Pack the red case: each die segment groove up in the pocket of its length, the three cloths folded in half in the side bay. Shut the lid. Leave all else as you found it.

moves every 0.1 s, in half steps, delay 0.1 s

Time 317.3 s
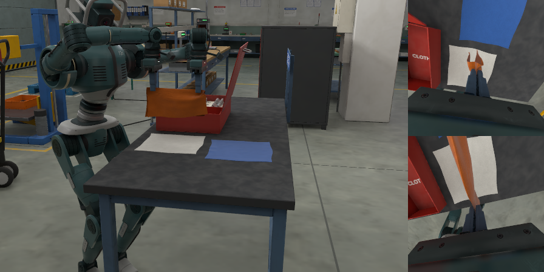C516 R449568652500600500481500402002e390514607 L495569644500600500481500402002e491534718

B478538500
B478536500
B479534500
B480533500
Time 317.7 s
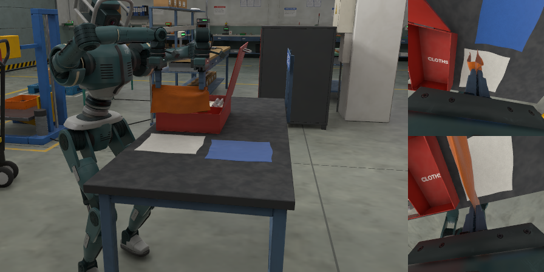C516 R453568673500600500481500402002e393514626 L499569665500600500482500402002e494534737

B482531500
B483529500
B484526500
B486524500
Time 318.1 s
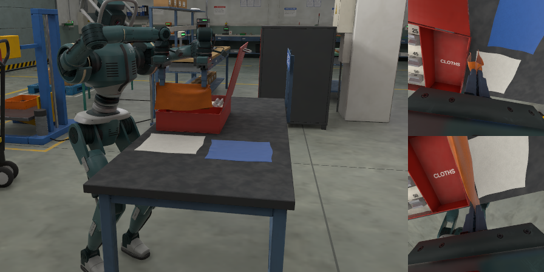C516 R455568688500600500481500402002e396514641 L501569680500600500482500402002e496534752

B488521500
B489519500
B490516500
B492513500
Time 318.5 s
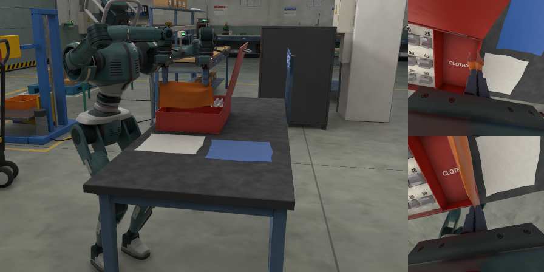C516 R457568699500600500481500402002e398514652 L503569691500600500482500402002e498534763

B494509500
B496506500
B498503500
hold
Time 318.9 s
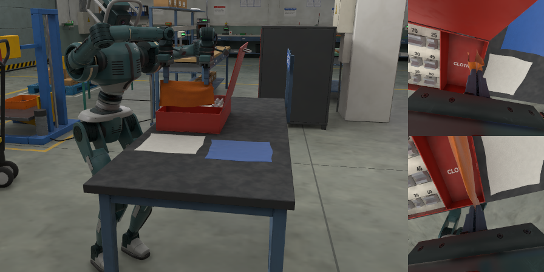C516 R458568704500600500481500402002e398514657 L504569696500600500482500402002e499534768

hold
hold
hold
hold
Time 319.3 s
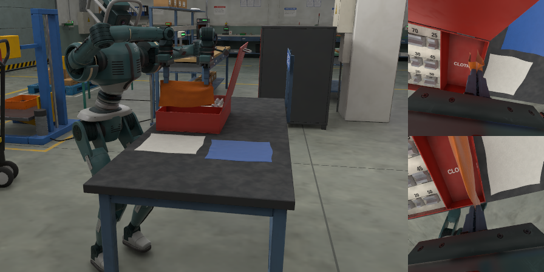C516 R458568704500600500481500402002e398514657 L504569696500600500481500402002e499534768

hold
hold
R503506499 L503508499
R504516500 L503516497
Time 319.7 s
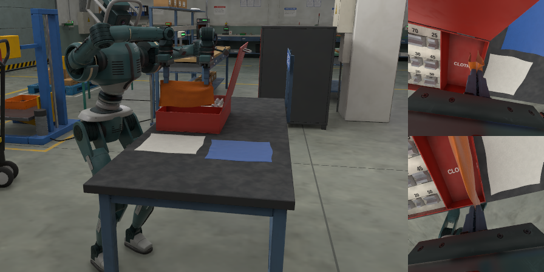C516 R458568704500600500481500402002e398514657 L504569696500600500481500402002e499534768

R507526499 L506524496
R509530500 L509530495
R509532500 L509534495
R509534500 L507536494
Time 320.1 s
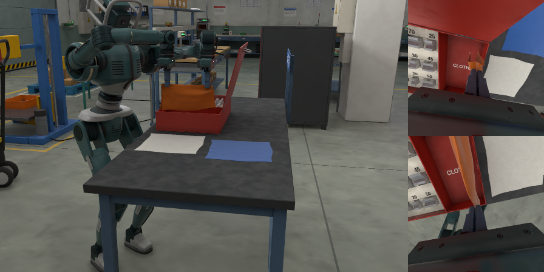C516 R459572704500600500481500402002e400516657 L505573695500600500481500402002e499537768

R507536499 L506534496500502500500
R504536500 L503534497
R503534499 L503534499
R500534500 L500536500
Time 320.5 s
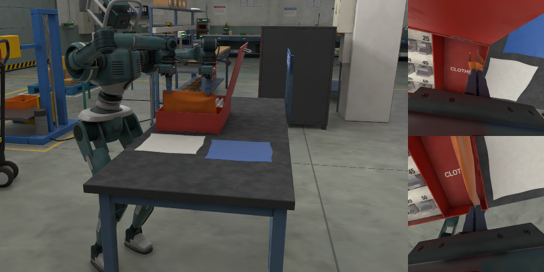C516 R461579704500600500481500402002e402520656 L506580694500600500481500402002e500540768

R500536500 L500536500
R500536500 L500536500
R500536500e504510500 L500534500
R499534502 L502534501
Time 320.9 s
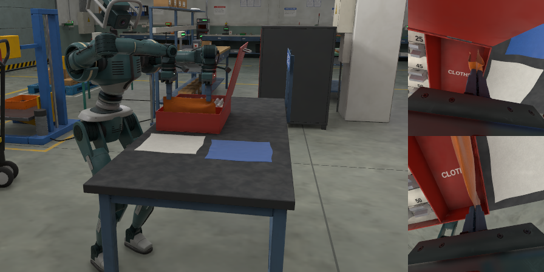C516 R461588704500600500481500402002e403524656 L506589694500600500480500402002e500545768

R503530508 L501532507
R504530515 L503530517
R505526522 L505524524e510508526
R506520527 L506520527e510506531
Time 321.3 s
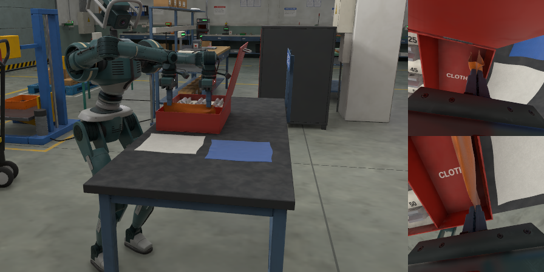C516 R461595706500600500481500402002e405526657 L507596696500600500480500402002e501548770

R505518528 L506518527e510504531
R505520528 L505522528
R506522527 L505520528
R506522525 L506520527
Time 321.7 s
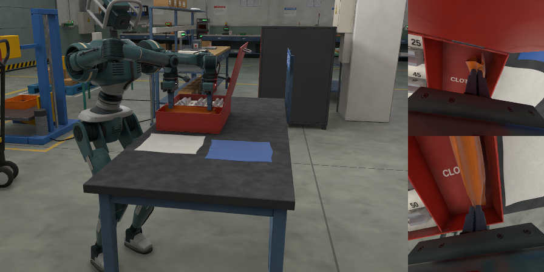C516 R462599712500600500481500402002e409529660 L508600702500600500480500402002e503550777

R506524527 L506522527
R506522527 L506524527
R506524525 L506524525
R505524524 L505526524
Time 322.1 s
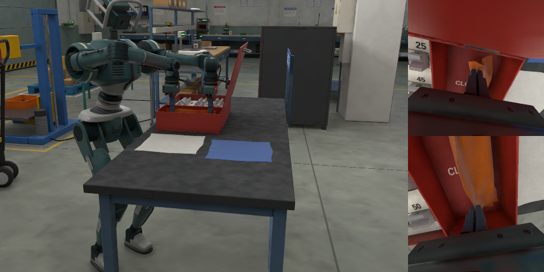C516 R463604717500600500481500402002e413531663 L509605708500600500480500402002e505552783

R505526524 L505526524
R505526524 L505526524
R505526522 L505526522
R504526521 L504526521
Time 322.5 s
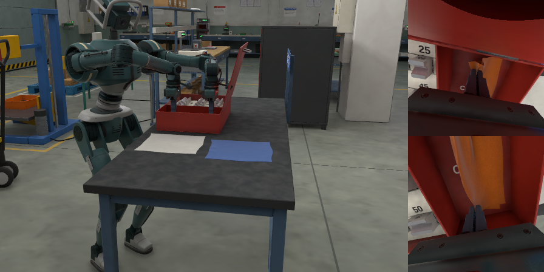C516 R464609722500600500481500402002e417535667 L510610713500600500480500402002e506555788

R504528521 L505526522
R504528521 L504528521
R503522517 L503524519
R502518514 L503518512
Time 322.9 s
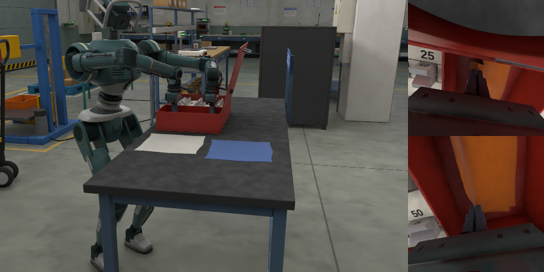C516 R465615727500600500481500402002e420538671 L511616718500600500480500402002e506557792

R502514510 L504514511
R503512508e508498512 L502512510
Re504496506
R499502502498500499500
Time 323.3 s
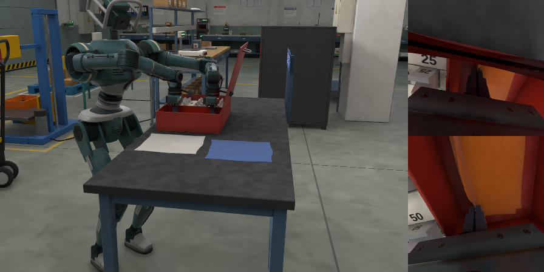C516 R466618730500600500481500402002e421539673 L511619720500600501480500402002e506559795

hold
hold
hold
R501500498500500500518 L500500500500498500518
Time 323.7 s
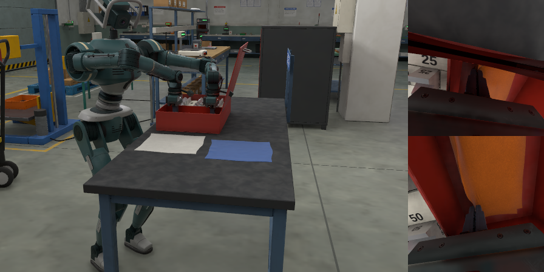C516 R466619730500600500481500402002e422539673 L511620720500600500480500402002e506558795

hold
hold
hold
hold
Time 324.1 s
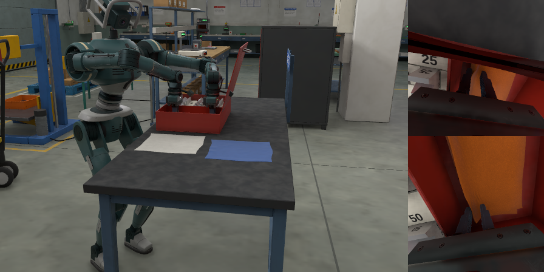C516 R466619730500600500481500402020e422539673 L511620720500600500481500402020e506558795

hold
R500486500 L500486500
R500470500 L500470500
R500454500 L500454500
R498444499 L498444499
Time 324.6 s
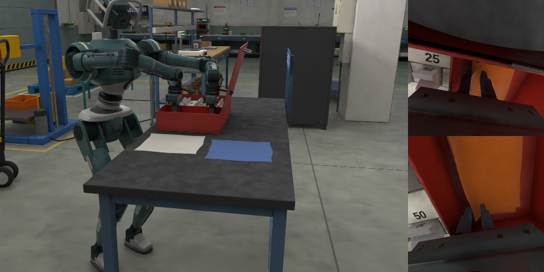C516 R466616730501600500481500402020e421537673 L511617720500600500481500402020e506557795

R498438495 L496438494
R494438489 L494438489
R488440482 L488442482
R484444477502500501500 L485444476e499472478
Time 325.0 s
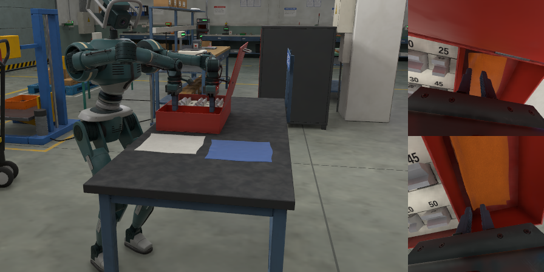C516 R465603728501600500481500402020e419531671 L511604719500600500481500402020e506552794

R482446472 L482444472e498470471
R482450472 L482448472e498474471
R486458476 L486460476e497482472
R489470484 L490470483e496486481
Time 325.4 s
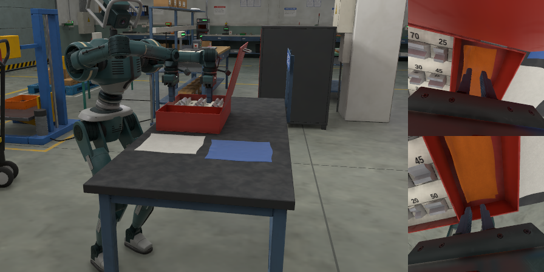C516 R462593723501600500481500402020e413525665 L507594714500600500481500402020e506547788

R495484491 L495484491
hold
hold
hold
R500500500
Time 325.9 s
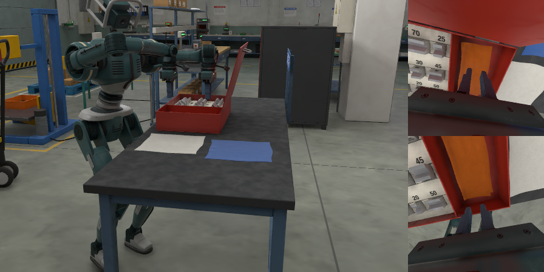C516 R460587720500600500481500402020e411523664 L506588711500600500481500402020e506545785

B502497500
B505492500
B509486499
B512480499
B515475499
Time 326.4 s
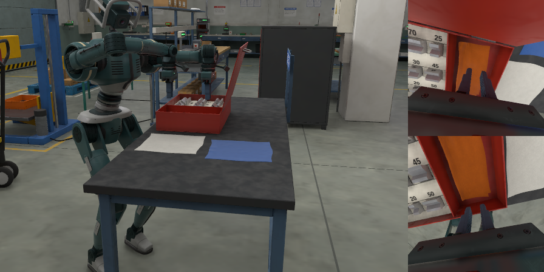C516 R460587718500600500481500402020e410523660 L505588709500600500481500402020e505545782

B517471499
B519468499
B521466499
B522464499
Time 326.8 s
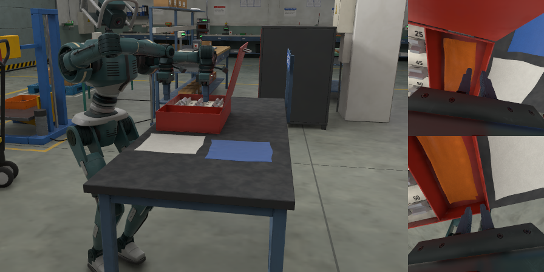C516 R457587703500600500481500402020e407523647 L503588694500600500481500402020e503545768

B523464499
B522464499
B522465499
B520467499
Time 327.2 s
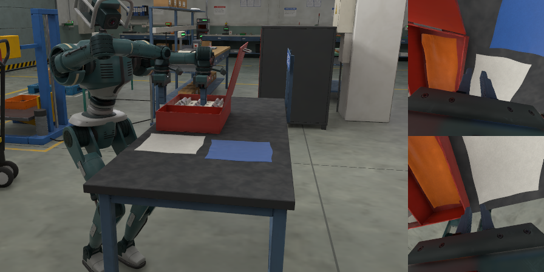C516 R454587685500600500480500402020e404523628 L500588675500600500481500402020e500545749

B518471499
B515475499
B513479499
B510484499
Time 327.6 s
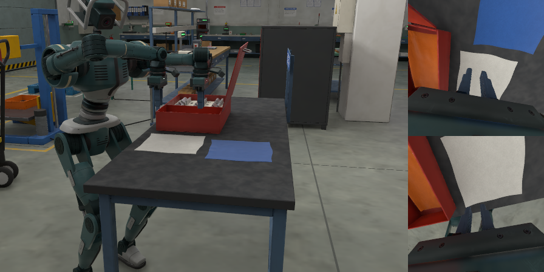C516 R452587670500600500480500402020e402523613 L497588660500600501480501402020e498545734

B506490500
B502496500
hold
hold
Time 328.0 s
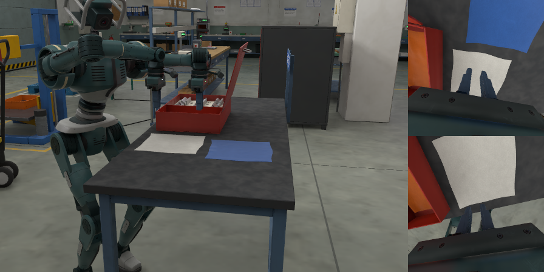C516 R451587664500600500480500402020e400523608 L496588654500600501480501402020e497545728

hold
hold
R494514493500500500505 L494514493500500500505
R487532485500500500516 L487532485500500500516
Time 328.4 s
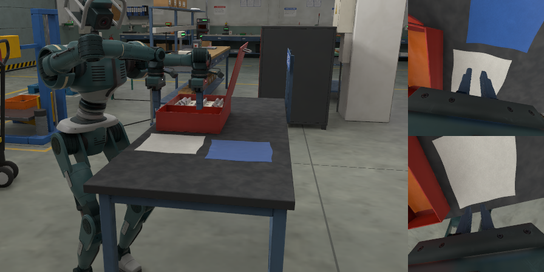C516 R451588664500600500480500402020e401523608 L496589654500600500480500402020e497545728

R476552474 L480552476
R472562470500498500514 L475562472500500500513
R475558473 L477558472500498500500
R479546478500500500503 L481546478500498500503
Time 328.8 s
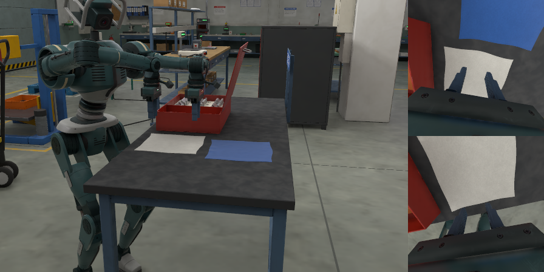C516 R447597660500600500480500402043e398527603 L492598650500600501480501402043e496550725

R485534485 L487534485
R489524491 L490524489
R494512495 L496512494
hold
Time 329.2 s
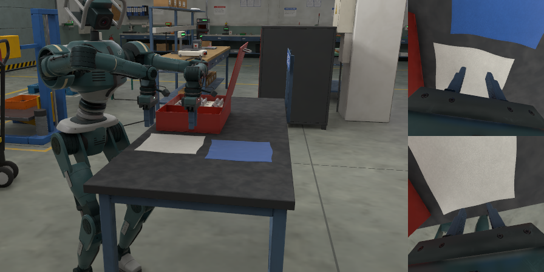C516 R443605656500600500480500402046e395531600 L489606646500600501481501402046e494553721

hold
hold
R502510501 L502510501
R504524502 L504522502
R505538502 L505538502
